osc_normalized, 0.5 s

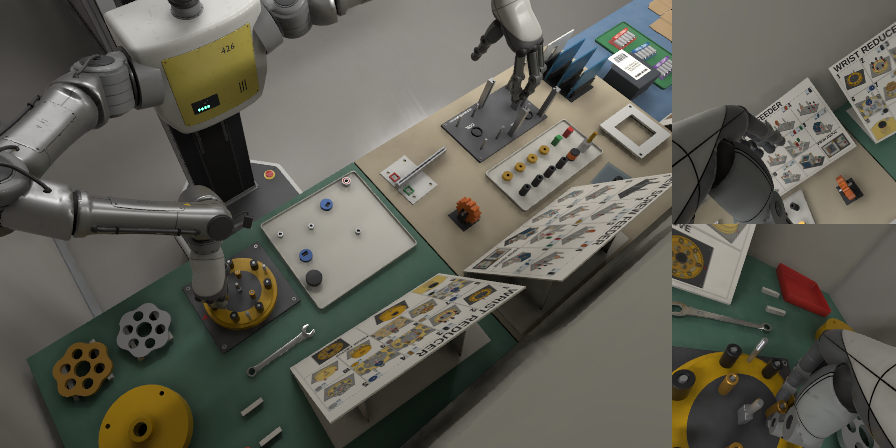R 532 -253 57, 0 0 -100, 82 -57 0, 6, tips 16 35 134, 17 64 136, 7 49 68, -11 46 60. L 591 382 405, 0 0 -100, -100 0 0, 104, tips 9 10 133, 25 -112 135, 7 -113 135, -11 -113 131. Base. Camera 915 -279 1025, -35 31 -88, 60 80 4

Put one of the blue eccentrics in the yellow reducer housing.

[0.000, 0.004, 0.095, 0.000, 0.000, 0.000, 0.85, 0.004, 0.011, 0.000, 0.003, 0.006, 0.000, 0.001, -0.005, 0.044, 0.000, -0.018, 0.058, 0.002, -0.001, -0.001, 0.000, 0.000, 0.000, -1.00, 0.000, 0.000, 0.000, 0.000, 0.000, 0.000, 0.000, 0.000, 0.000, 0.000, 0.000, 0.000, 0.000, 0.000, 0.000]
